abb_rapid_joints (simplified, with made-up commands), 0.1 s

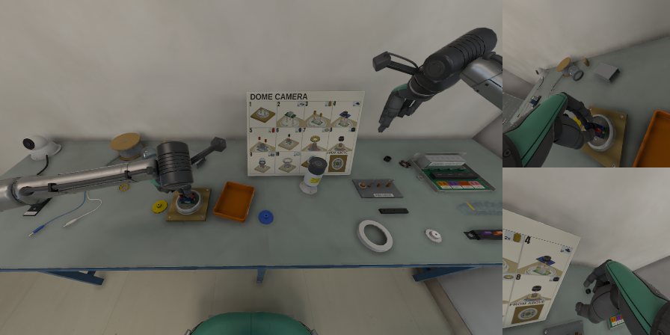R joints 81 61 -51 94 49 -86 53, 632 -387 903, 1 0 -100, 87 -49 1, 20, tips 14 23 125, 15 70 126, 6 44 74, -10 41 66, -21 39 59. L joints 88 52 -86 127 43 -107 116, 477 188 781, 0 0 -100, -70 -71 0, 11, tips 15 -34 125, 24 -59 126, 7 -61 126, -10 -40 66, -21 -39 59. Torso joints 143. Base. Head 0 32. Camera 203 0 1178, 68 0 -74, 0 -100 0
T_ROB_R: MoveAbsJ [81.3,60.8,-50.9,93.6,48.5,-86.2,52.8], v10, fine, tool0;
T_ROB_R: g_MoveTo 19.5;
T_ROB_R: Set_thumb [14.4,22.6,124.7];
T_ROB_R: Set_index [15.2,70.4,125.7];
T_ROB_R: Set_middle [6.4,43.8,74.2];
T_ROB_R: Set_ring [-9.8,40.8,65.9];
T_ROB_R: Set_little [-20.9,39.2,59.3];
T_ROB_L: MoveAbsJ [87.8,52.2,-85.7,127.2,43.0,-106.5,115.8], v10, fine, tool0;
T_ROB_L: g_MoveTo 11.1;
T_ROB_L: Set_thumb [15.3,-33.8,124.9];
T_ROB_L: Set_index [23.9,-59.0,125.9];
T_ROB_L: Set_middle [6.8,-60.7,125.8];
T_ROB_L: Set_ring [-9.9,-40.2,66.0];
T_ROB_L: Set_little [-21.1,-38.7,59.4];
Set_torso [143.2];
Set_base [0.0,0.0,0.0];
Set_head [0.0,32.2];

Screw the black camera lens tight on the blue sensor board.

T_ROB_R: g_MoveTo 19.2;
T_ROB_R: Set_thumb [14.6,22.4,124.8];
T_ROB_R: Set_index [15.1,70.4,125.8];
T_ROB_R: Set_middle [6.3,43.7,73.4];
T_ROB_R: Set_ring [-9.8,40.8,66.0];
T_ROB_R: Set_little [-21.5,39.3,58.7];
T_ROB_L: MoveAbsJ [88.0,62.6,-86.8,133.2,39.1,-87.9,93.3], v500, fine, tool0;
T_ROB_L: g_MoveTo 0.0;
T_ROB_L: Set_thumb [15.3,-39.8,123.9];
T_ROB_L: Set_index [23.9,-52.0,124.9];
T_ROB_L: Set_middle [6.8,-60.6,125.6];
T_ROB_L: Set_ring [-10.0,-39.8,65.5];
T_ROB_L: Set_little [-20.8,-38.6,59.4];
Set_base [0.0,-0.1,0.0];
